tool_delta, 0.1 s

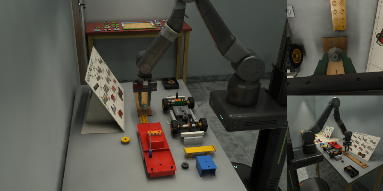R 5 723 1284, 0 100 0, -99 0 -13, 32. Base. Camera 776, 0 47 88, 100 0 0

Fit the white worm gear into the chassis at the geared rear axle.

R500501503500500500476 B500500500
